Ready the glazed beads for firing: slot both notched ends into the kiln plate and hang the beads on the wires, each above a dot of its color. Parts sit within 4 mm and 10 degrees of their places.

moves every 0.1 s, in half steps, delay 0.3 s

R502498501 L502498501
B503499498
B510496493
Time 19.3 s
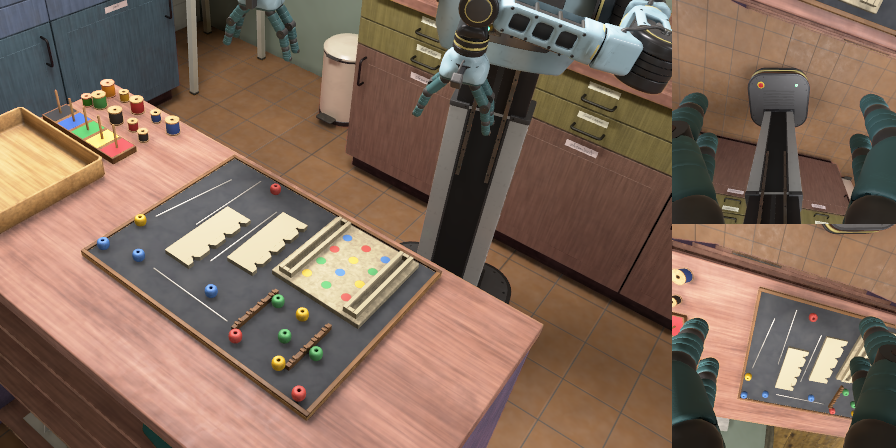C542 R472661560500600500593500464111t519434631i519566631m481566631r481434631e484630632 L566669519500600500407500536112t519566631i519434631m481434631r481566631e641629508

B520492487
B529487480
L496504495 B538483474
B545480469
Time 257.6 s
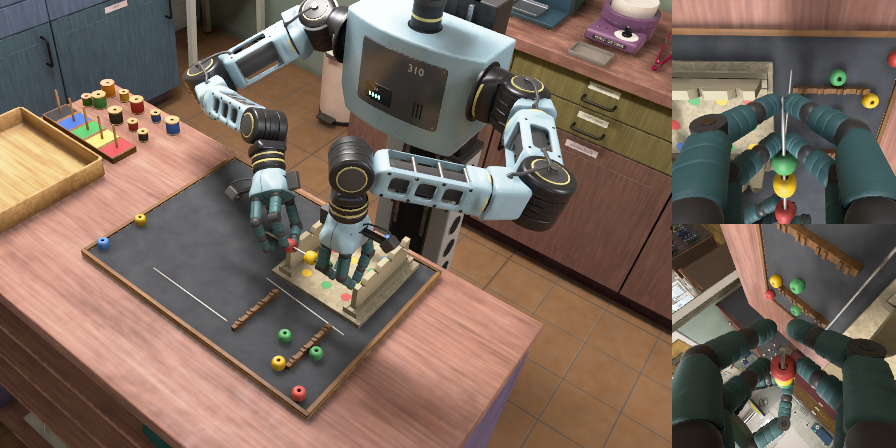C542 R488705462519555419542570557006t519487629i519510628m481517630r481482630e445693573 L516702443505600497439500420000t519507631i519491631m481492631r481508631e589660454

hold
hold
hold
hold
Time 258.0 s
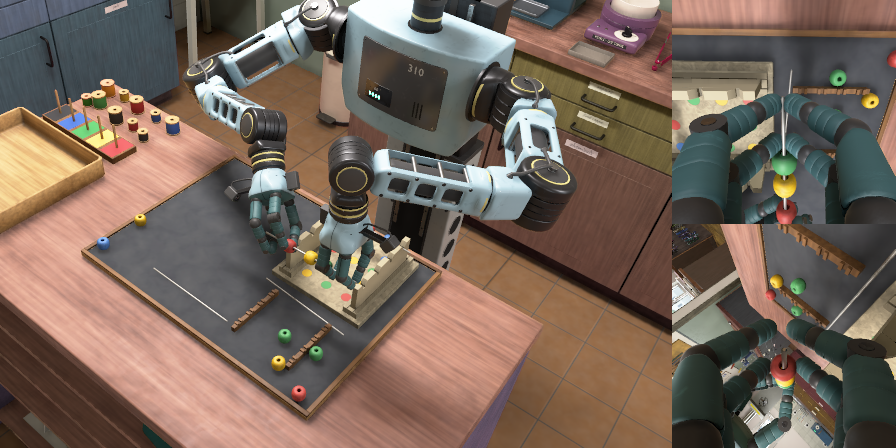C542 R488705462519555419542570557006t519487629i519510628m481517630r481482630e445693573 L516702443505600497439500420000t519507631i519491631m481492631r481508631e589660454

Rt500499500i500501500m500493498r500507498
Rt500495501i500506501m500499499r500502499
Rt500490502i500512503m500505500r500496500
Rt500490502i500513503m500507501r500494501
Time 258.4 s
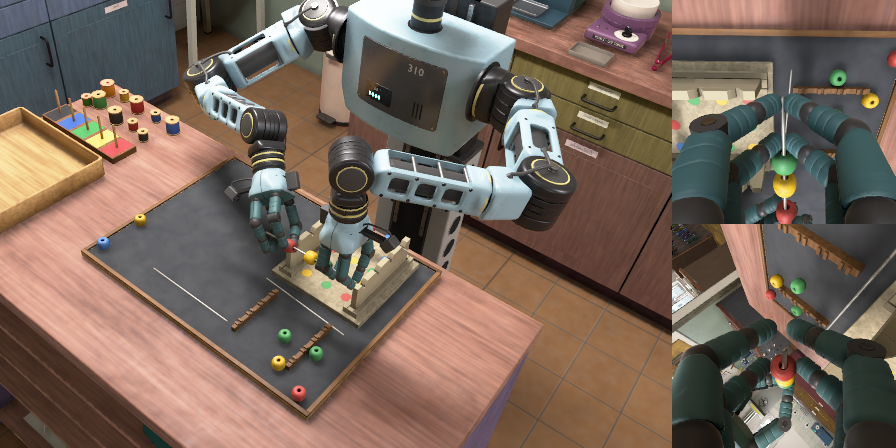C542 R488705462519555419542570557006t519487629i519510628m481517630r481482630e445693573 L516702443505600497439500420000t519507631i519491631m481492631r481508631e589660454

Ri500510502m500507501r500494501
Rm500504501r500496501
Rr500499500
hold
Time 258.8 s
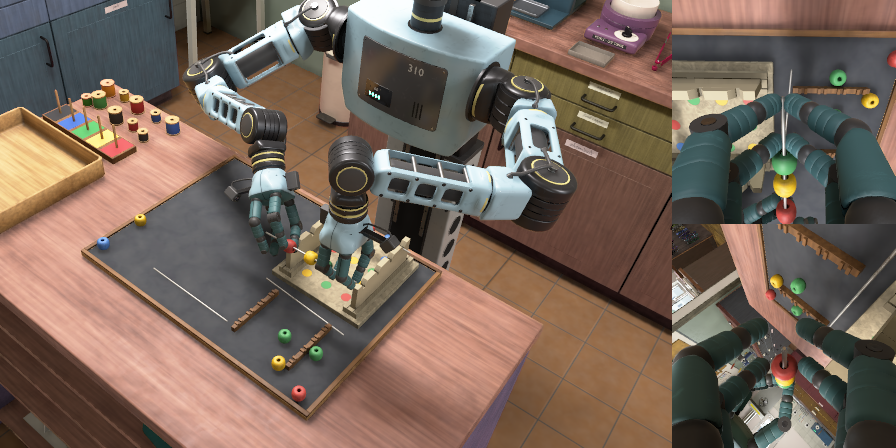C542 R488705462519555419542570557026t519478631i519521631m481522631r481478631e445693573 L516702443505600497439500420000t519507631i519491631m481492631r481508631e589660454

hold
R501498504
R500496508
R498490515
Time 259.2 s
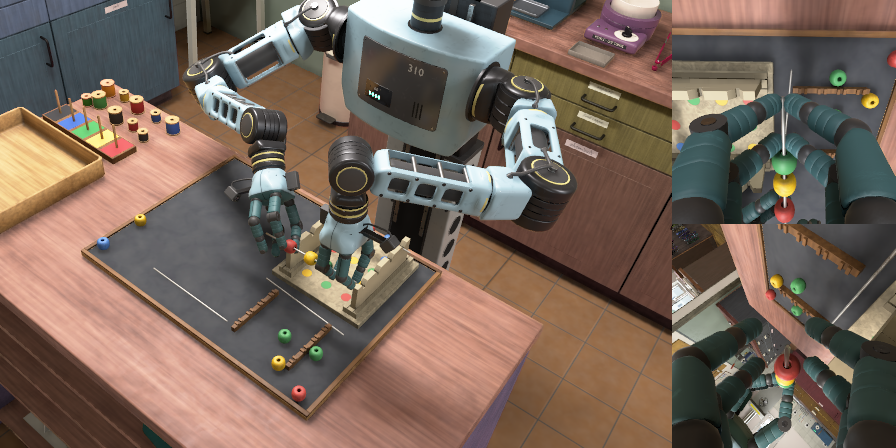C542 R488705462519555419542570557031t519476631i519524631m481525631r481476631e445693573 L516702443505600497439500420000t519507631i519491631m481492631r481508631e589660454

R493486527e487488520
R486480537e482484532
R477476550e478480546
R466472560e476478561
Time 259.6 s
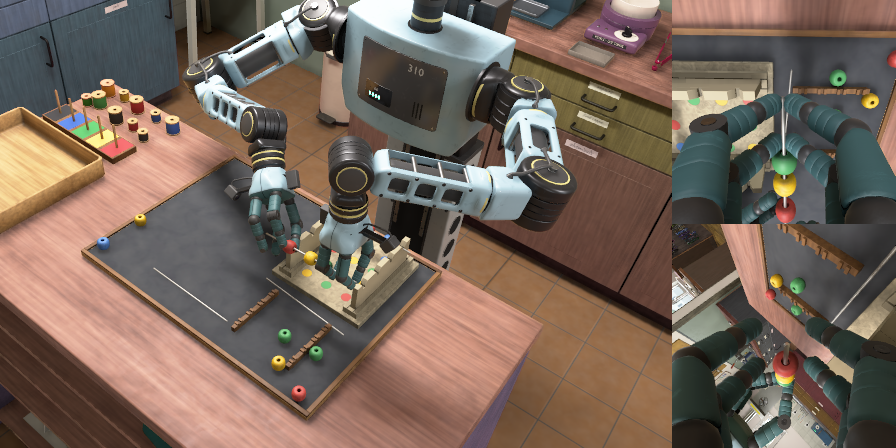C542 R488704463519555419542570557031t519476631i519524631m481525631r481476631e444693573 L516702443505600497439500420000t519507631i519491631m481492631r481508631e589660454

R456472569e474472576
R449474573 Lt500497499m500506497
R448478572 L504500507
R452480564 L510502514502502499500
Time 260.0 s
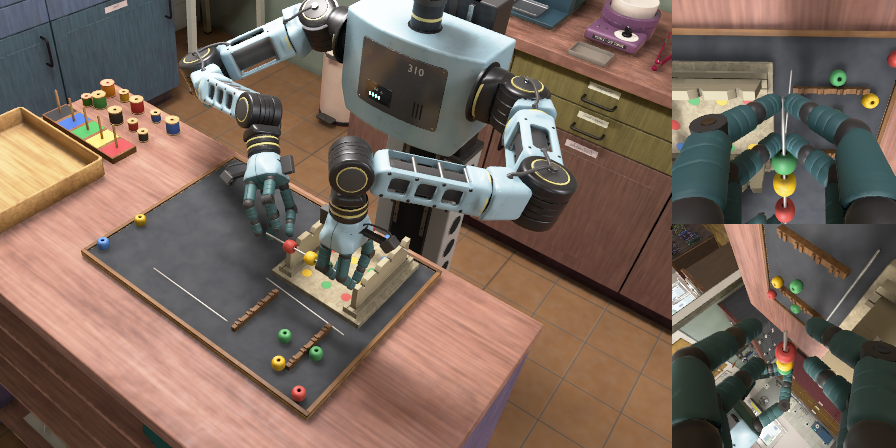C542 R484701470518555419542570557031t519476631i519524631m481525631r481476631e441690581 L516702443505600497439500420000t519507631i519491631m481492631r481508631e589660454

R461484551 L522508527507502496500
R471488538 L535512540511502495500
R482492524 L546518557516502491500
R491496513 L556524571517502489500e535510498
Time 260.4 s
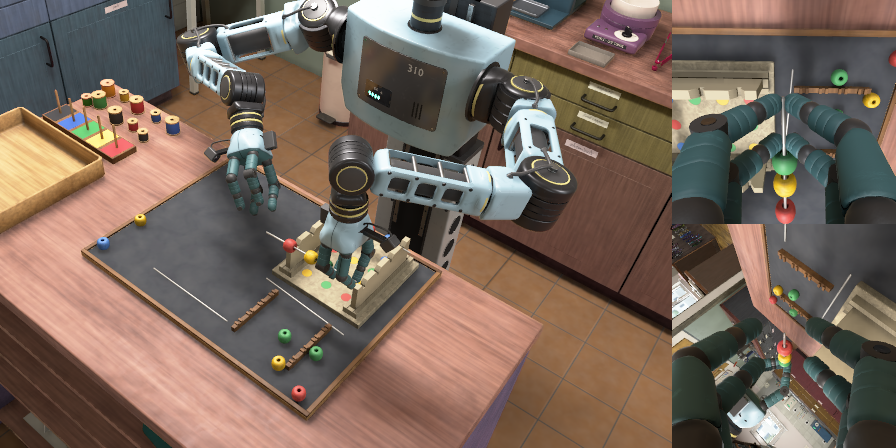C542 R475697483518555419542571557031t519476631i519524631m481525631r481476631e438684598 L517702445505600497439501421000t519507631i519491631m481493630r481508631e590661453

L563528579521502486500e537496499
L568530582521502486500
L562528578519502486500
L555526567517502489500
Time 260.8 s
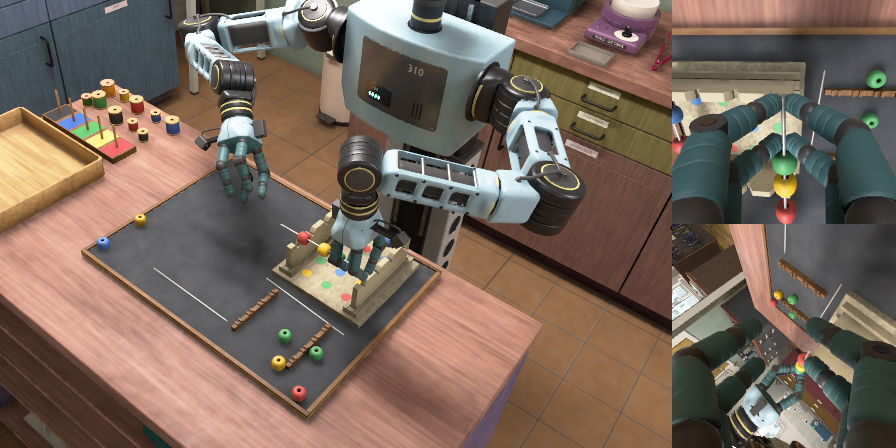C542 R471695486519555419542570557031t519476631i519524631m481525631r481476631e437682602 L524706454510599505438510422000t519507631i519491631m481493630r481508631e596662453

L542522552514502492500
L529516535
L517510522
hold
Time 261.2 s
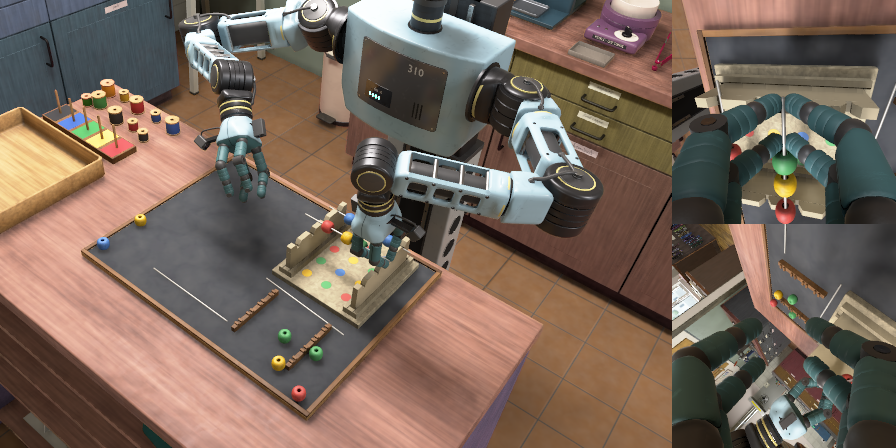C542 R471695487519555419542570557031t519476631i519524631m481525631r481476631e437682602 L535711467517597515439522424000t519507631i519491631m481493630r481508631e602664453

L504502507502500499500
hold
hold
hold
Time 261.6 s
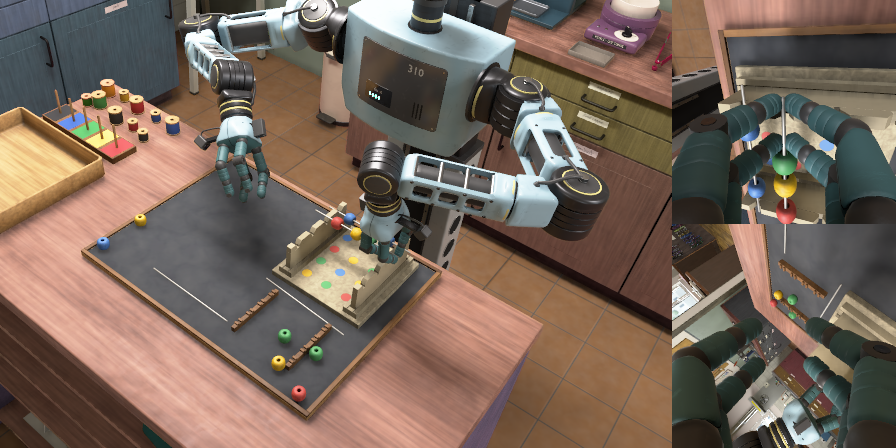C542 R471695486519555419542570557031t519476631i519524631m481525631r481476631e437682602 L537712470519597518439525425000t519507631i519491631m481493630r481508631e603664453

hold
hold
hold
hold
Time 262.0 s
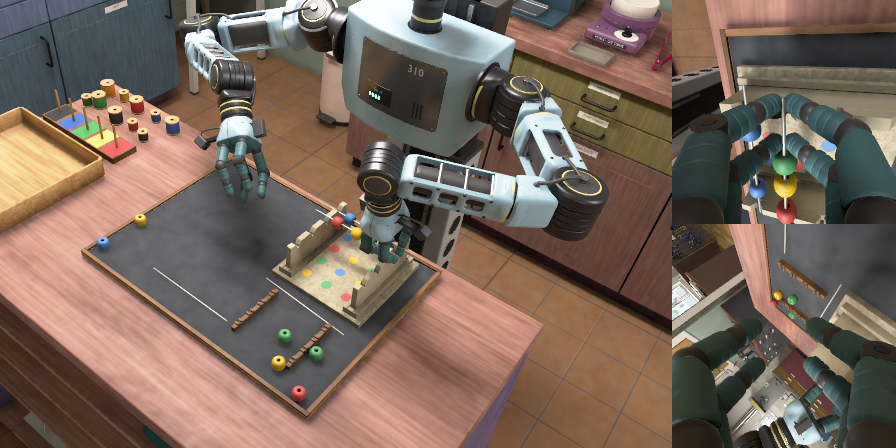C542 R471695486519555419542570557031t519476631i519524631m481525631r481476631e437682602 L537713471519596518439526425000t519507631i519491631m481493630r481508631e603664453

hold
hold
Lm500505498r500493497
hold
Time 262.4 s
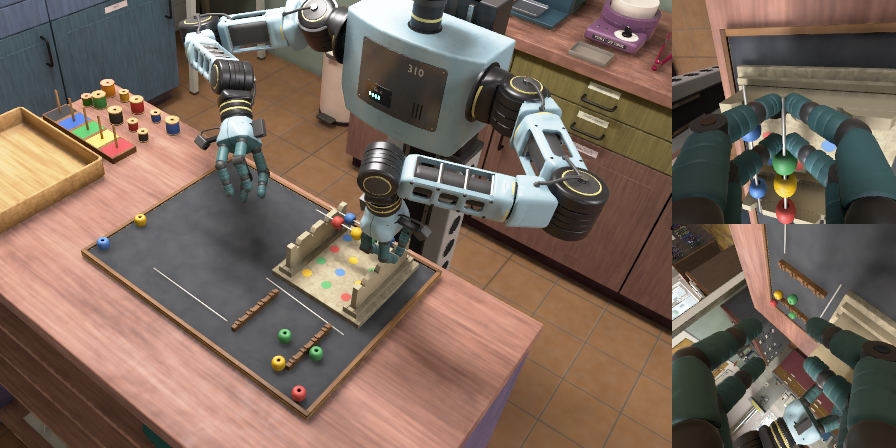C542 R471695486519555419542570557031t519476631i519524631m481525631r481476631e437682602 L537713471519596518439526425000t519507631i519491631m481493630r481508631e603664453

hold
hold
hold
hold
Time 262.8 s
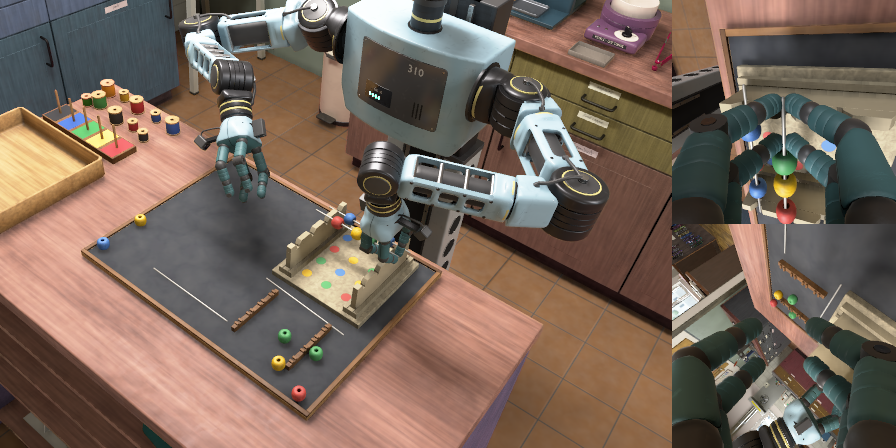C542 R471695486519555419542570557031t519476631i519524631m481525631r481476631e437682602 L537713471519596518439526425000t519507631i519491631m481493630r481508631e603664453

hold
hold
L502502499
L502506501
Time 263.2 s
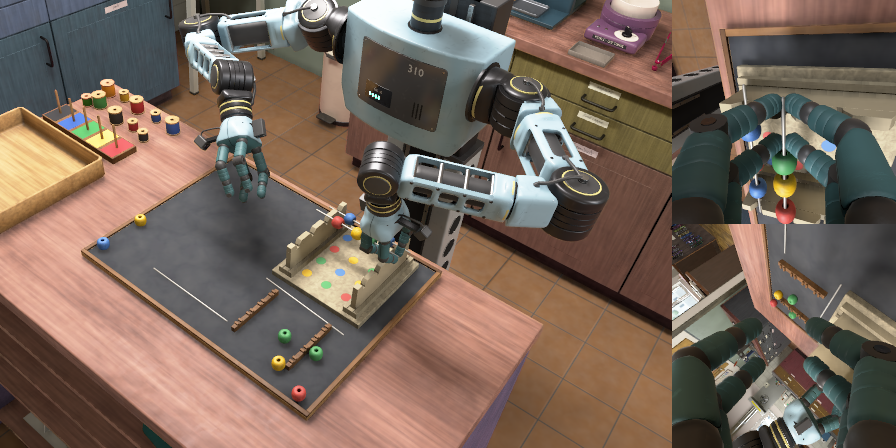C542 R471695486519555419542570557031t519476631i519524631m481525631r481476631e437682602 L537713471519596518439526425000t519507631i519491631m481493631r481508631e603664453

L502514501
L501518502
L501520502
L501518502
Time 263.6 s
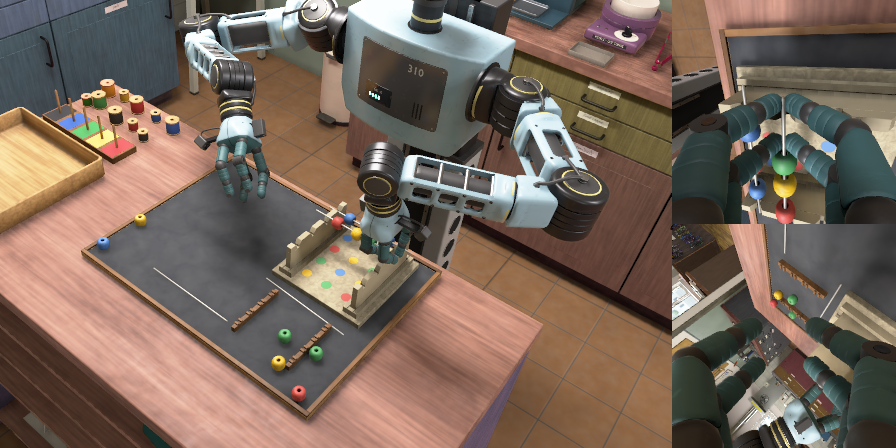C542 R471695486519555419542570557031t519476631i519524631m481525631r481476631e437682602 L537713470519596518439526425000t519507631i519491631m481493631r481508631e603665453

L502514501
L502510501
hold
hold
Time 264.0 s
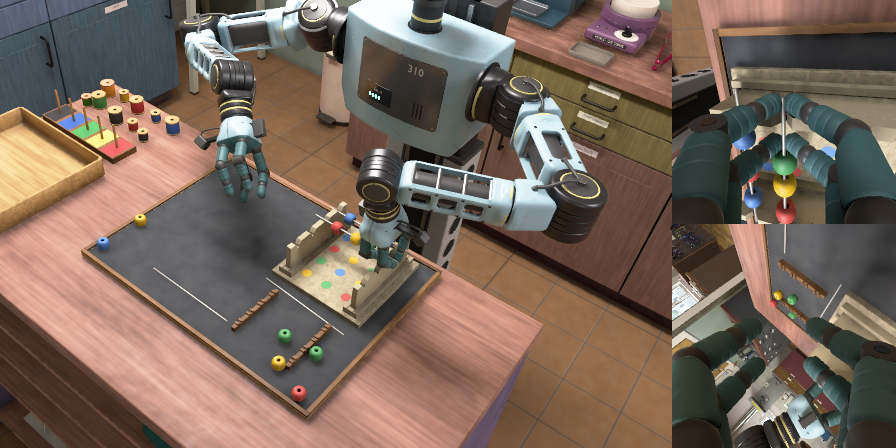C542 R471695486519555419542570557031t519476631i519524631m481525631r481476631e437682602 L537716470519596518439526425000t519507631i519491631m481493631r481508631e603666453

hold
hold
hold
hold
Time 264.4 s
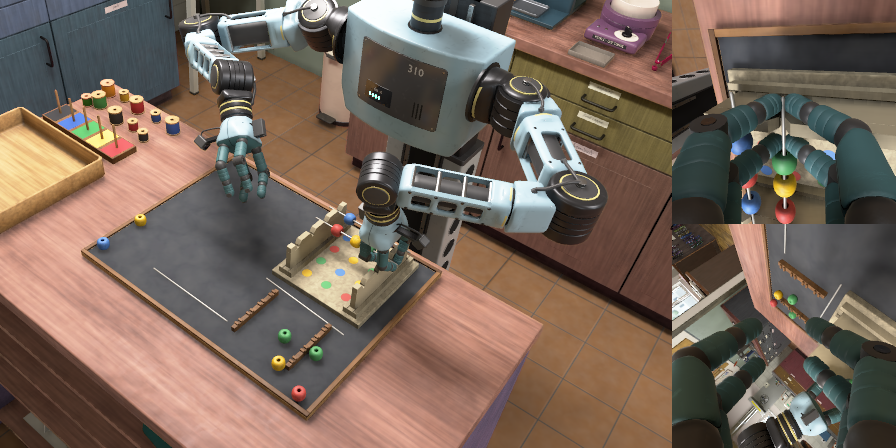C542 R471695486519555419542570557031t519476631i519524631m481525631r481476631e437682602 L537718470519597518439526425000t519507631i519491631m481493631r481508631e603666453

hold
hold
R503502497497496505500t500502499i500496499m500495498r500504499 L501498502500502500500t500498499i500503499m500502499r500497499
R507504490496492509500t500506499i500491498m500490498r500509498 Lt500501500i500501500m500499500r500499500
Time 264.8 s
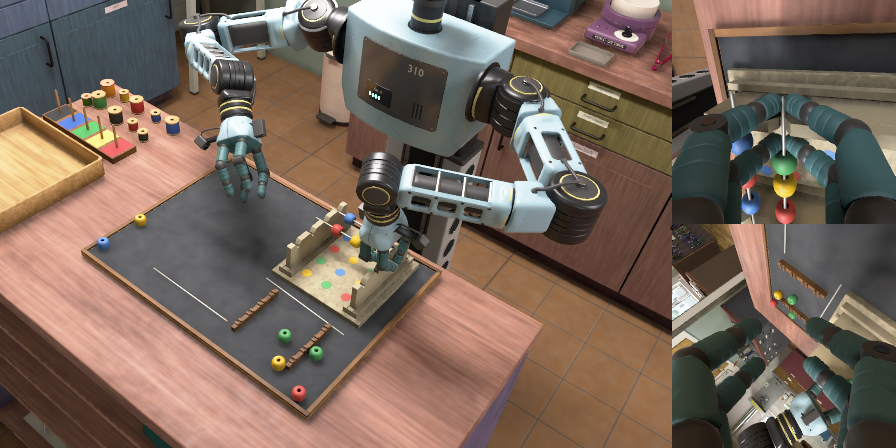C542 R471695486519555419542570557031t519476631i519524631m481525631r481476631e437682602 L537718470519597518439526425000t519507631i519491631m481493631r481508631e603666453

R510508478492484517500t500501500i500497500m500496499r500503500 Lt500502500i500498500m500498500r500502500
R513510467490476524500t500504500i500494499m500494499r500506499 Lt500504500i500496500m500496500r500504500
R518516455487466533500t500498501i500504501m500504501r500496501 L502492499501500502500t500512500i500489500m500490500r500511500
R523518445485460540500 L501482498501498504500t500517499i500486500m500488500r500513499
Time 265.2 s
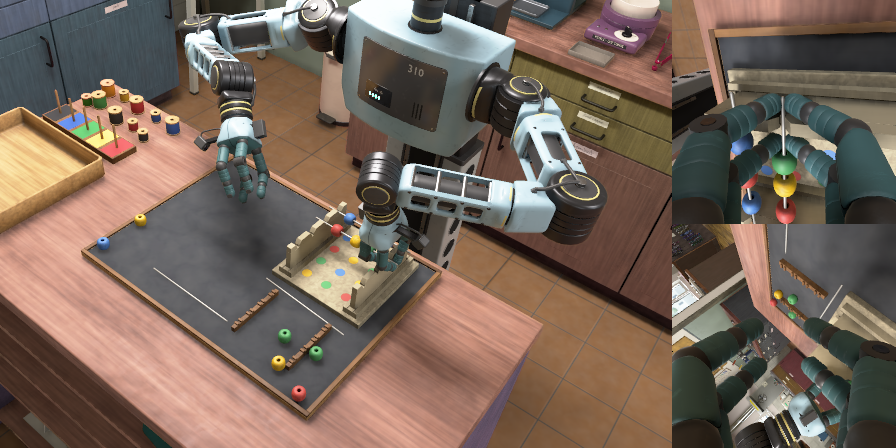C542 R472696485519555419538572558023t519479630i519519630m481519630r481481630e437683600 L537718471519596518438526426001t519508631i519491631m481491631r481508631e603666453

R529520437482454545500 L501466496504496505500t500516499i500491500m500490500r500510500
R531522435481452547500 L499454496507494510500t500511499
R533522434481452547500 L490450501513492517500t500502500
R535522434481452549500e512500426 L480456510519490523500t500496501
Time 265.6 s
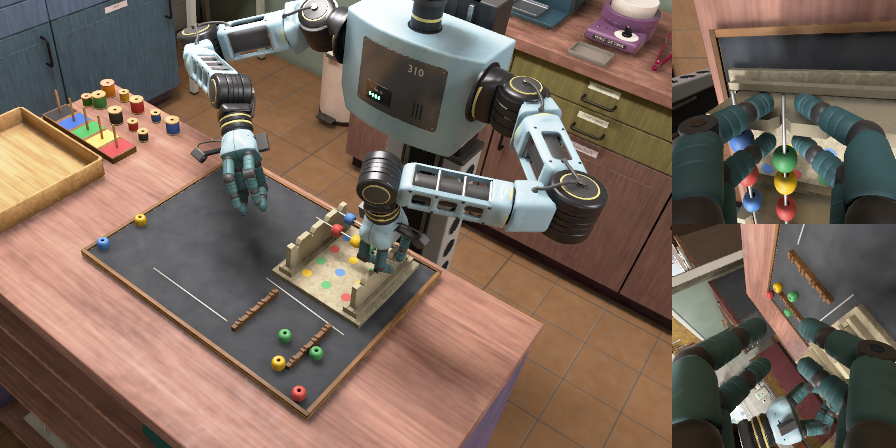C542 R474698479524553419517580557025t519479631i519520631m481520631r481480631e438685594 L537717470518597518438526426020t519518631i519482631m481484631r481517631e604666453

R535520435481452549500 L464472525526486532500
R535520435481452549500 L452490537532482538500t500496500
R537520435481452549500 L454510541530484537500t500498500
R537522435481452549500 L463524536524488531500
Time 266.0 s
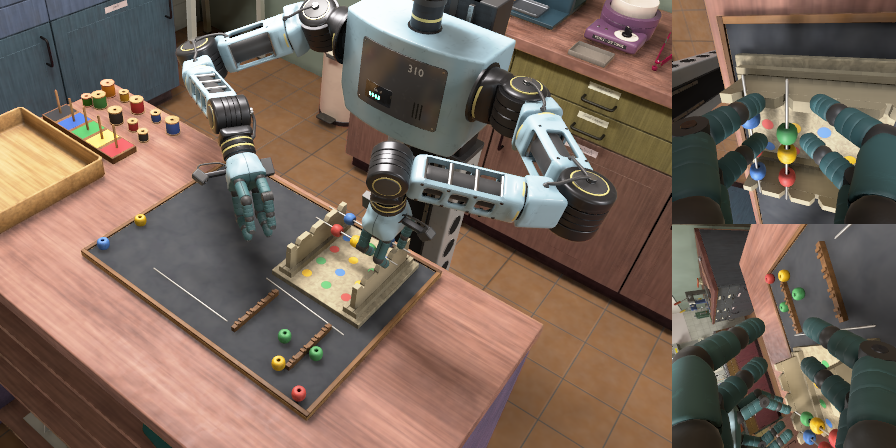C542 R481703466533552422474585546028t519478631i519522631m481522631r481478631e440687580 L535708471507596527439526425031t519525631i519478631m481478631r481522631e607665454

R540522436481450549500 L478534525514492519500
R540522438481450547500 L490536515
R540522438481450547500 L498530509
R541522440479452548500 L502522506
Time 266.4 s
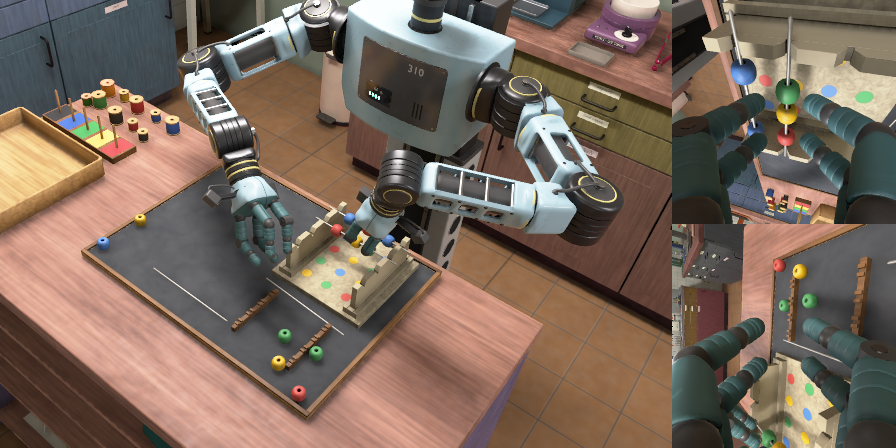C542 R486706456539554426444578528028t519478631i519522631m481522631r481478631e443686570 L528709476488591540441526424029t519522631i519478631m481478631r481522631e610668455

R541522440479452550500
R543524441481452549500
R543524441481452549500
R544526443481452549500
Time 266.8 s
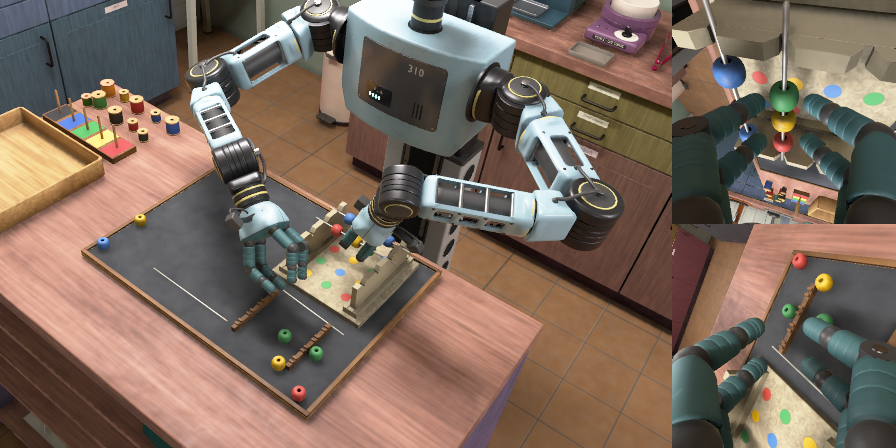C542 R494711444545559432418558496028t519478631i519522631m481522631r481478631e451685554 L526715478483589543441526423028t519522631i519478631m481478631r481522631e612671455

R542526446481452547500
R541524448480454545500
R535522454483460541500
R530518462485466536500
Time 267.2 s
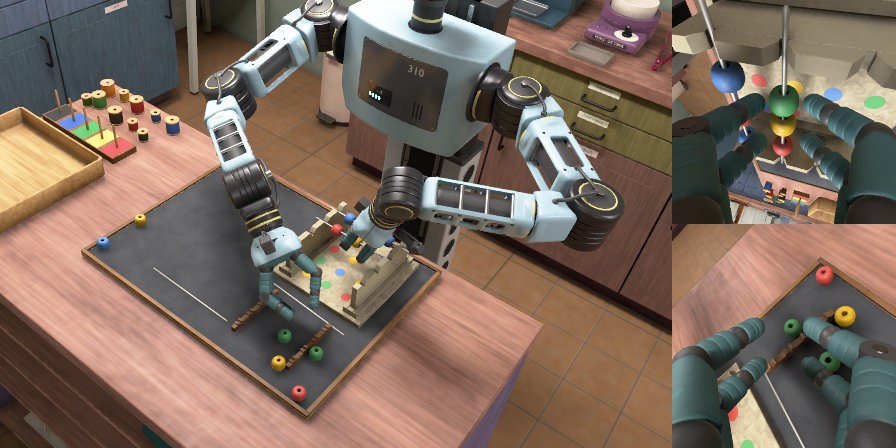C542 R501715434546565439411531466028t519478631i519522631m481522631r481478631e463683542 L526715478483589543441526423028t519522631i519478631m481478631r481522631e612671455

R521514473489474528500
R516510483493482519500
R508504493495490512500
hold
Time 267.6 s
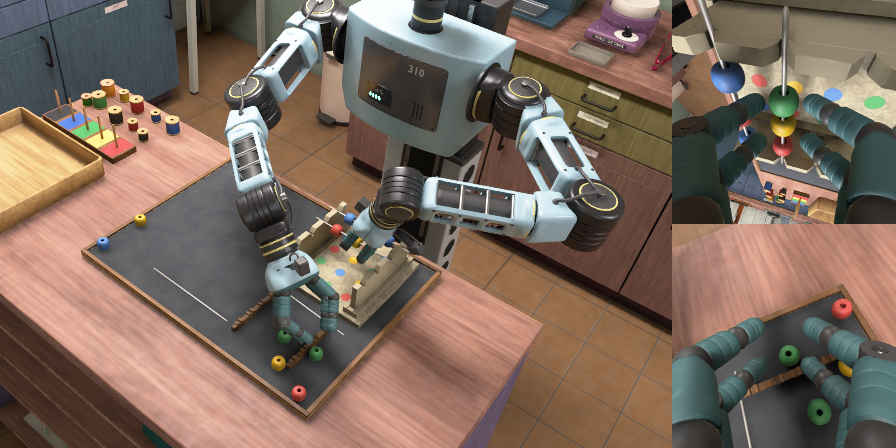C542 R506719426545569443416509446028t519478631i519522631m481522631r481478631e472681535 L527715478483589543441526423028t519522631i519478631m481478631r481522631e612671455

hold
hold
hold
hold
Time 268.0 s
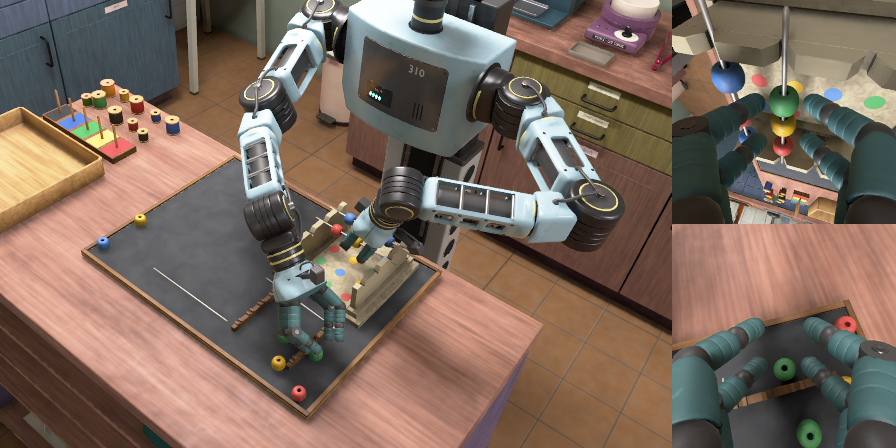C542 R508721424543571444421500439028t519478631i519522631m481522631r481478631e479679531 L527715478483589543441526423028t519522631i519478631m481478631r481522631e612671455

hold
R500498506
hold
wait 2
R499504504 L499500504t500495500i500505500m500504500r500495500
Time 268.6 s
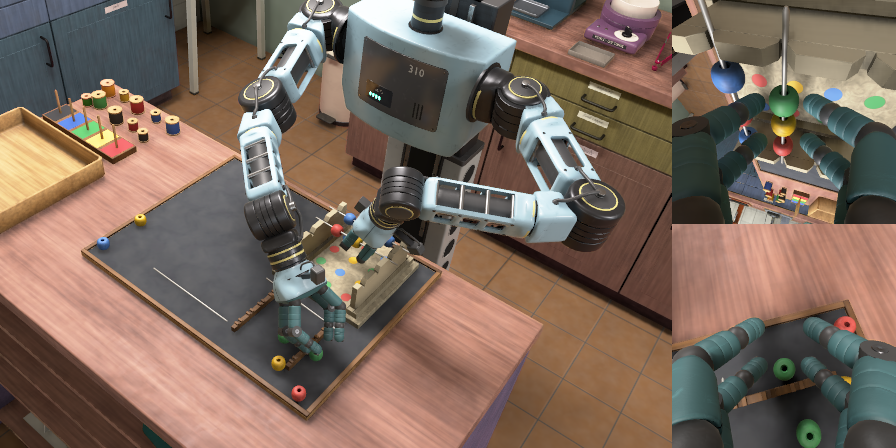C542 R508721424543571444421500439028t519478631i519522631m481522631r481478631e478679531 L527715478483589543441526423028t519522631i519478631m481478631r481522631e612671455

R499514504 L499500504500502500500
R499524504 Lm500504500
R499530504 Lt500497499i500504499m500504499r500495499
R499528504 L502498501t500495498i500508497m500508498r500492497
R499520504 L504498499
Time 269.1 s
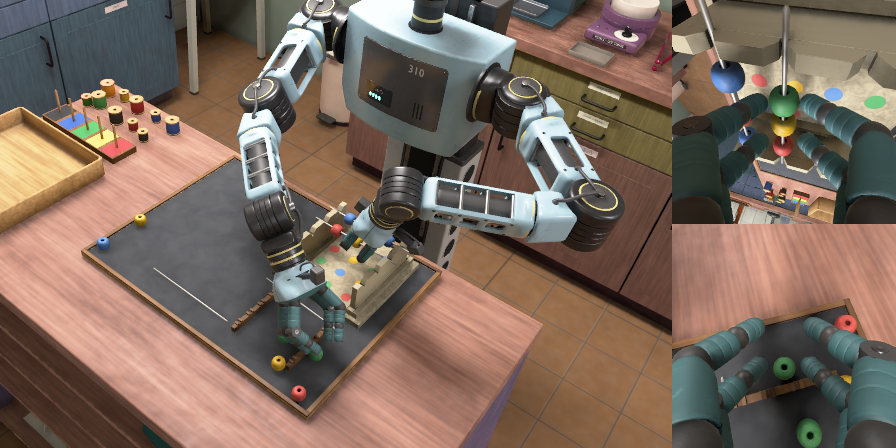C542 R508721424543571444421500439028t519478631i519522631m481522631r481478631e478679532 L526715478483589543441526423022t519519631i519481631m481480631r481519631e612671455

R501510504 L511498495500498500500t500495498i500509497m500506498r500494498
L514498492
L514500492t500495499i500508498
L511500495
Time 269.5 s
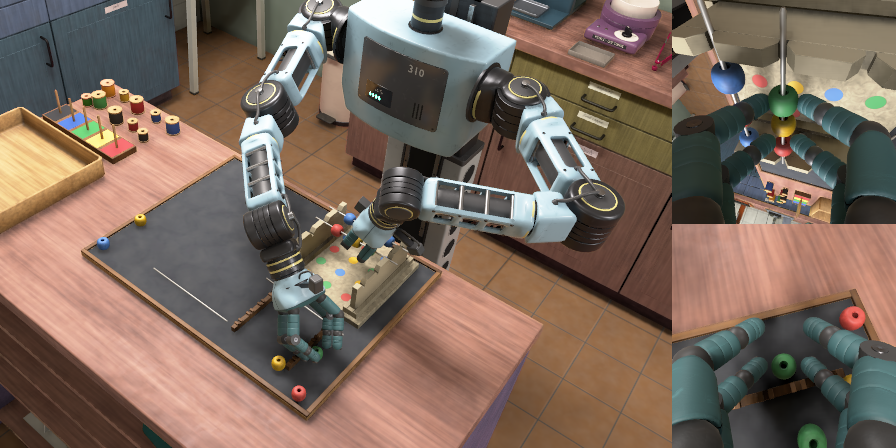C542 R508726424543571444421500439028t519478631i519522631m481522631r481478631e480681532 L527715478484589543441526424019t519517631i519482631m481487629r481512629e612671455

L506500498
hold
Lt500496499i500506498m500498501r500502501
Lt500497499i500505498m500497501r500503501
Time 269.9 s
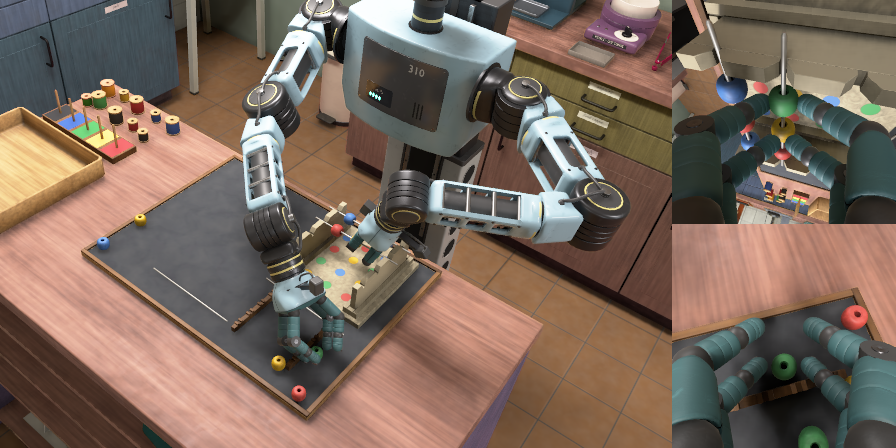C542 R508727424543571444421500439028t519478631i519522631m481522631r481478631e480682531 L529715476483589543441526423018t519517631i519482631m481490628r481509628e614671456

Lt500498500i500504499m500496502r500504502
Li500503499m500496501r500504501
hold
Lt500498499
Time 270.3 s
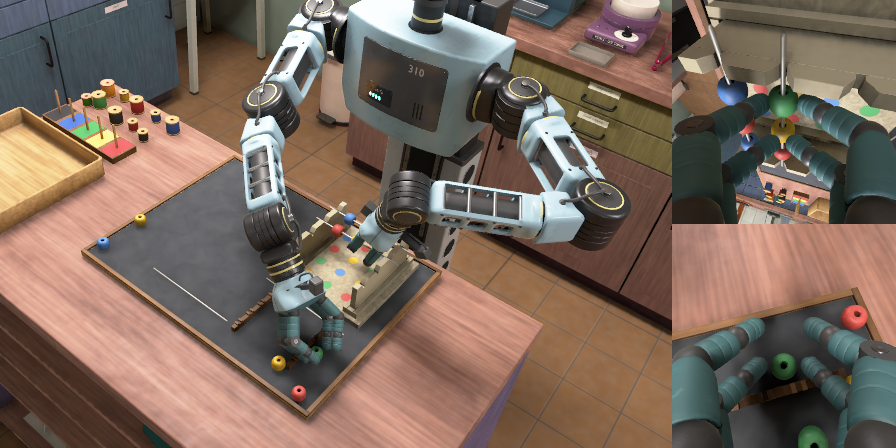C542 R508727424543571444421500439028t519478631i519522631m481522631r481478631e480682531 L529715476483589543441526423019t519517631i519482631m481489629r481510629e615671456

Rt500505500i500495500m500495500r500505500 Lt500499499i500502499
R499498504499502498500 L499500502500502500500t500499500i500501500m500501500r500499500
Rt500505500m500495500 Lt500502500i500499500m500499500r500501500
Rt500502499i500497499m500497499r500503499 Lt500504500i500496500m500497500r500503500
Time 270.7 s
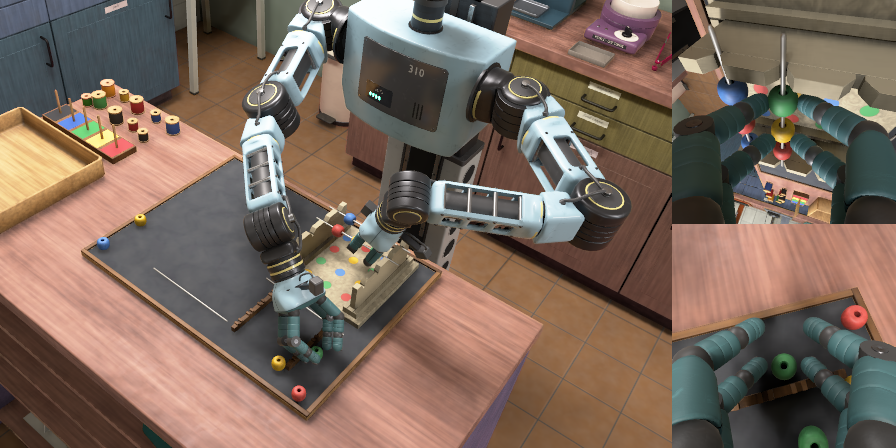C542 R508727424543571444421500439028t519478631i519522631m481522631r481478631e480682531 L529715476483589543441526423020t519517631i519482631m481485630r481514630e615671456

R499496504500500500500t500505498i500493498m500493498r500507498 L501498502t500505500i500495500m500496500r500505500
R501490504t500505498i500491497m500491497r500510497 L501492502i500497500m500496500r500506500
R500482506t500505499m500490497 L501482502i500499500m500496501r500505501
R494474514t500503499i500495498r500509497 L498470499498498501500r500504501
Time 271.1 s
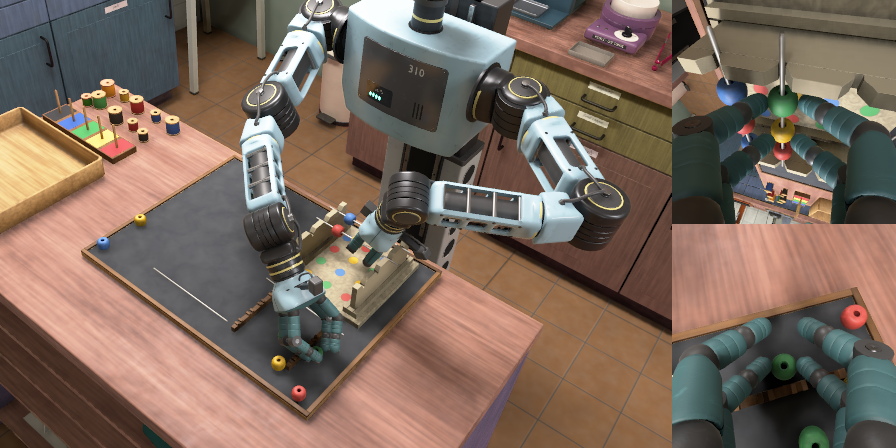C542 R508727424543571444420500440017t519484631i519517630m481518631r481482631e480682532 L529715476484589543441526424025t519520631i519479631m481483630r481515630e614671456

R481470528t500496502i500506503m500500501r500500501 L498458492498498499500m500497501r500503501e491480496
R464472548i500507503 L499450482495500497500e493476496
R448480570r500500501 L502448466493502496500
R433490591500498500500 L508454443486502496500
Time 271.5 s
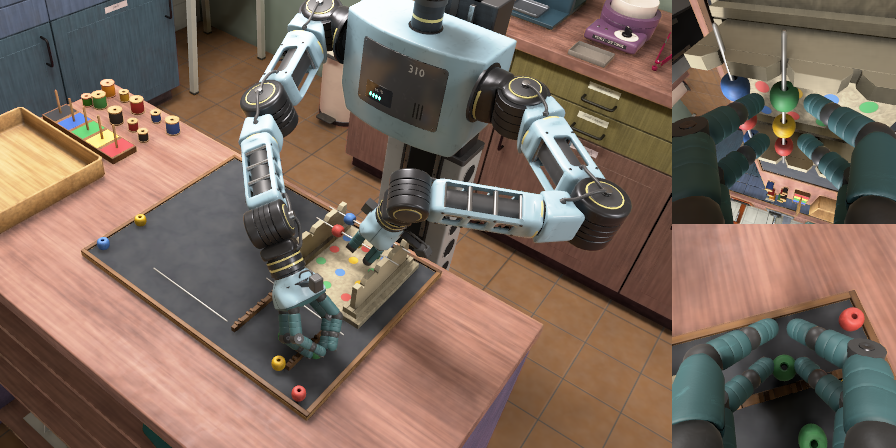C542 R508724425543571444420500439004t519489629i519509628m481516631r481484630e476681533 L529712475483589543441526423029t519523631i519477631m481480631r481520631e614669456

R424496604 L515464423484502494500
R418498610 L520478405479502494500
R416500612 L524490391477502492500
R414502613 L526498384476502490500
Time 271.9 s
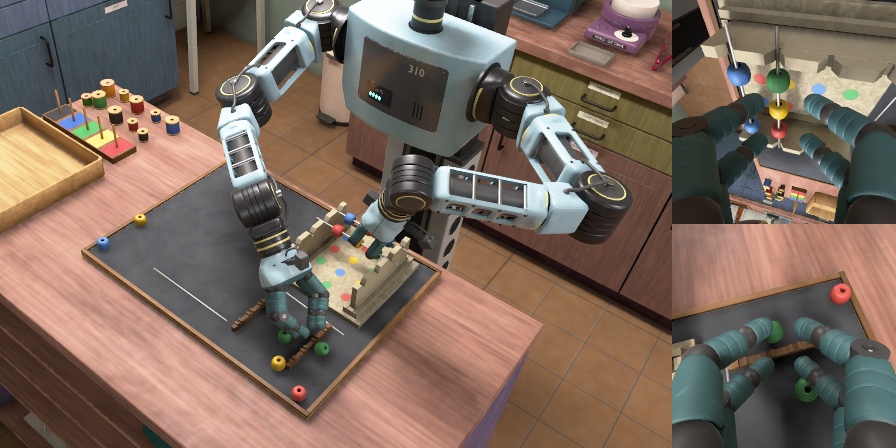C542 R500721433542571444420500440015t519484631i519516631m481517631r481484631e464683541 L530705470485591539441524423029t519523631i519477631m481478631r481522631e613666455

R416502612 L525502380474502491500
R416504610 L525502380474502491500
R420504605 L525502380474502491500
R430510589 L527504379474504491500
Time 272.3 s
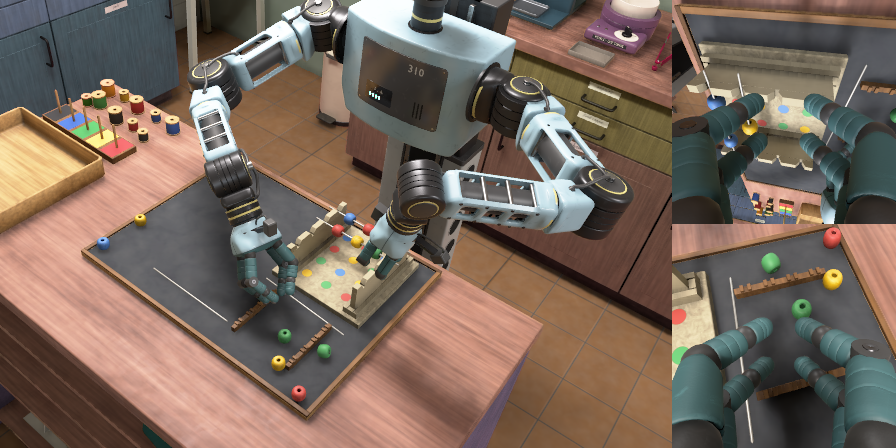C542 R485721454543571443420499439016t519484631i519516631m481517631r481484632e446685563 L534703450490596527441516421029t519523631i519477631m481478631r481522631e612664455

R446516572 L526508384474504491500
R465522546 L525518393476502490500
R481524527 L521528408479502492500
R493520512 L516538428482502495500
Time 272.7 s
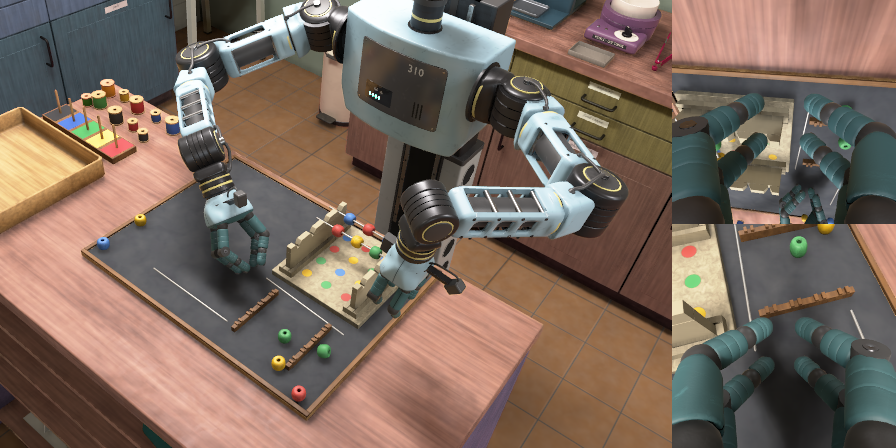C542 R472722470543571444421499439016t519484631i519516631m481517631r481484632e440685579 L538703429495599515440509420030t519523631i519477631m481478631r481522631e608662454

R498514507 L514542448484502496500
L509538466
L506528479491500498500
hold
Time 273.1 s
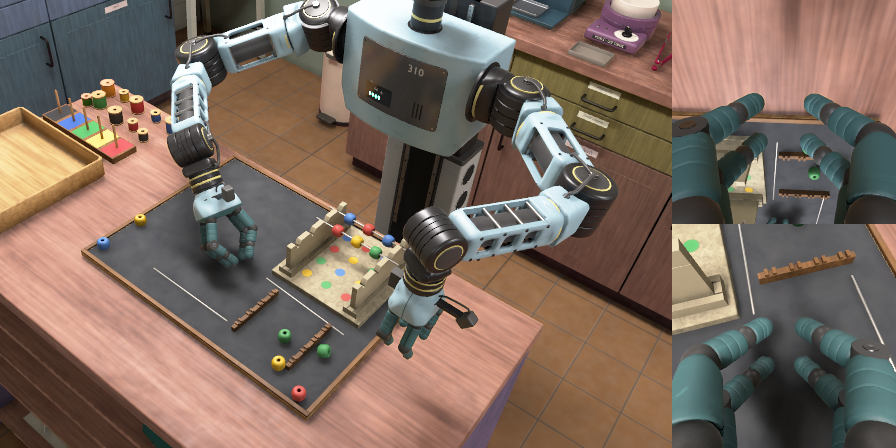C542 R468726474543571444421500439016t519484631i519516631m481517631r481484632e439686582 L541707415499600505439503420030t519523631i519477631m481478631r481522631e606663454

hold
hold
hold
hold
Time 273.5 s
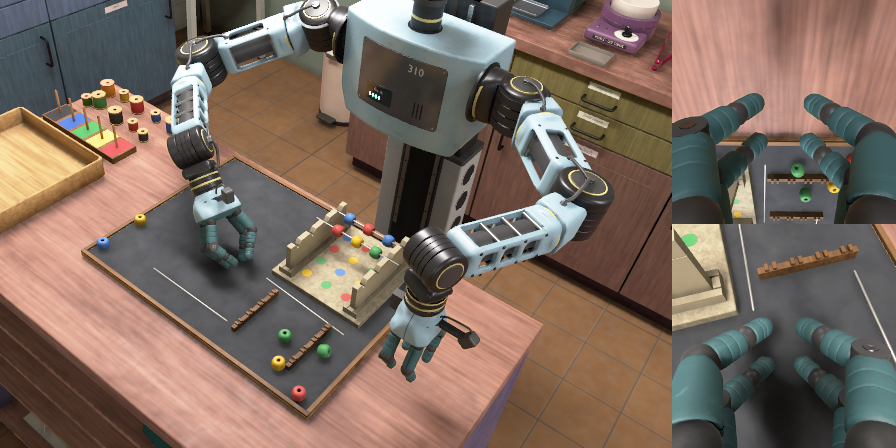C542 R468727475543571444421500439016t519484631i519516631m481517631r481484632e439687582 L542712410500600500439500421030t519523631i519477631m481478631r481522631e605664454

hold
R502498499
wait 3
L498494513502500501500
L493488527504500501500
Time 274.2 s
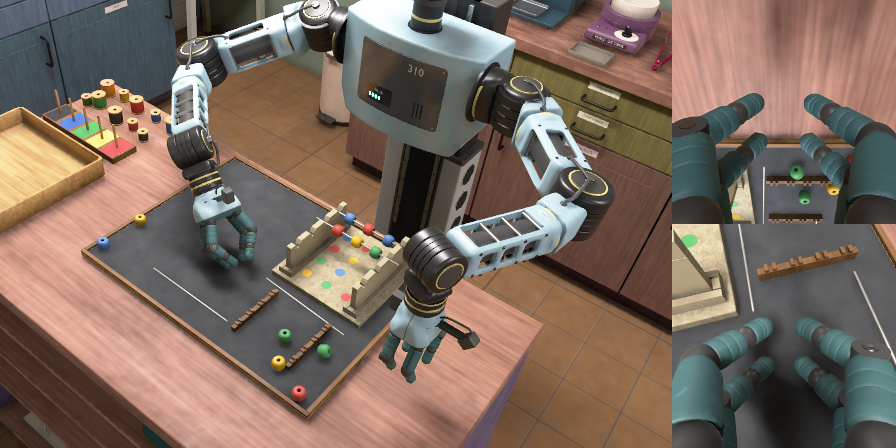C542 R468727474543571444421500439016t519484631i519516631m481517631r481484632e439687582 L542713410500600500439500421030t519523631i519477631m481478631r481522631e605664454

R501500502 L486482550509500504500
Re501502498 L480480573514498504500e509492502
L474484595519498507500
R501498502 L470488609521498508500
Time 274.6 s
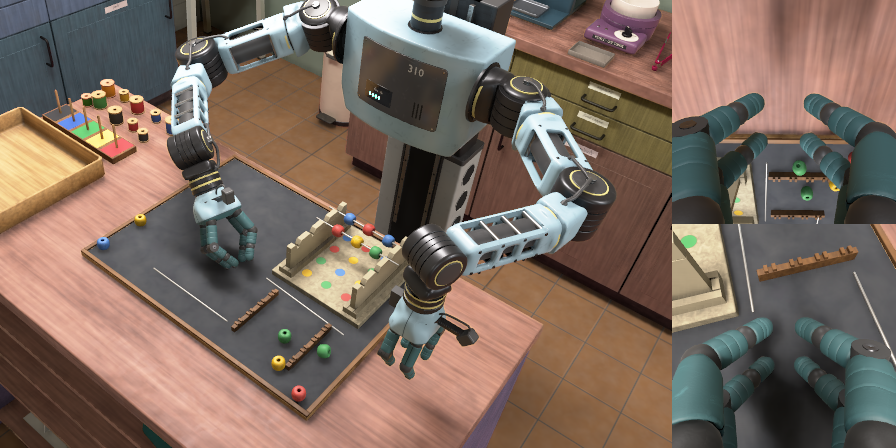C542 R468727474543571444421500439016t519484631i519516631m481517631r481484632e439687582 L541711413499600502439501421030t519523631i519477631m481478631r481522631e606664454

L466492618521498508500
L463494623521498508500
L464496625523498508500
L464496625523498508500
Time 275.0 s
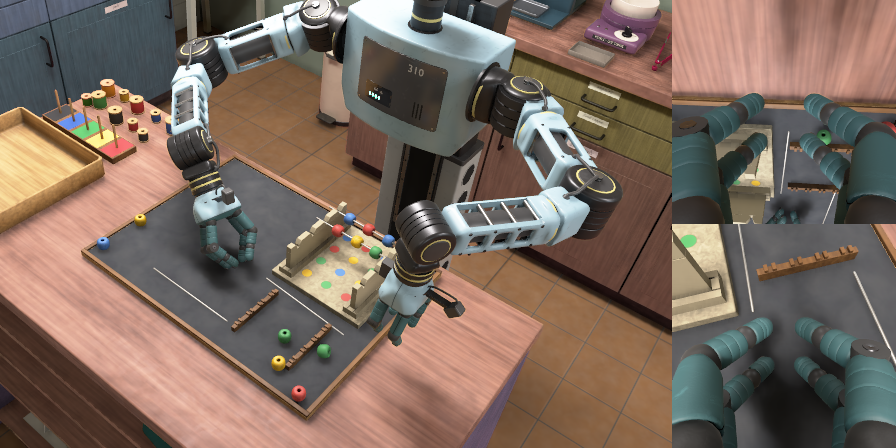C542 R468727474543571444421500439016t519484631i519516631m481517631r481484632e439687582 L537709427495599511440506420030t519523631i519477631m481478631r481522631e608664454

L464496625523498508500
L463496623524496510500
L464498625524496510500
L465498623524498510500
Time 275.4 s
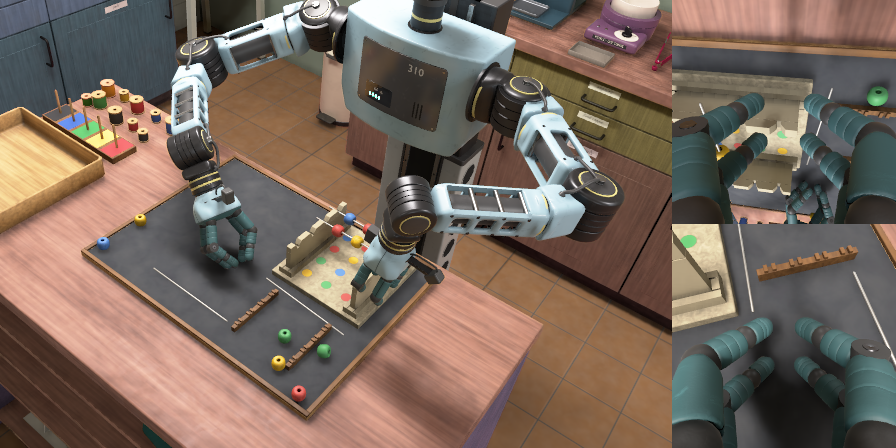C542 R468727474543571444421500439016t519484631i519516631m481517631r481484632e439687582 L530709448491597522440512421030t519523631i519477631m481478631r481522631e609665454

L467500616521498508500
L472506604519498507500
L480516581516498506500
L488526558e494512500
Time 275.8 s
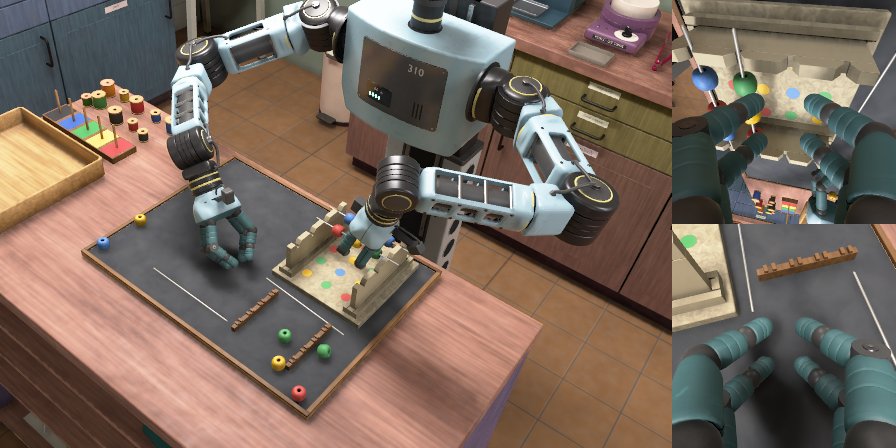C542 R468727474543571444421500439016t519484631i519516631m481517631r481484632e439687582 L523708471485593535441520422030t519523631i519477631m481478631r481522631e607668454

L495530533507500502500e500508500
L501530516
L502522508
L503516503
